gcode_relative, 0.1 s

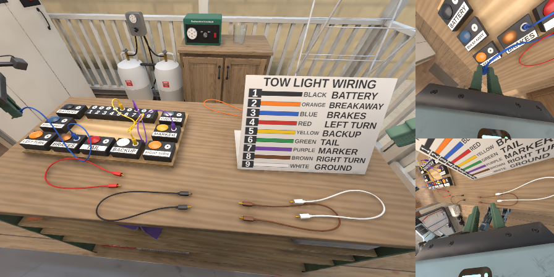R 424 -342 1119, 10 58 -81, 3 -82 -58, 26. L 528 623 1037, 12 21 -97, -78 -59 -23, 12. Base. Head 5 47. Camera 177 7 1347, 68 6 -73, 8 -100 0

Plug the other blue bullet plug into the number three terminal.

T2 G91 G1 X24.0 Y-16.8 Z1.6 A-5.5 B-5.1 C1.7 S0.0
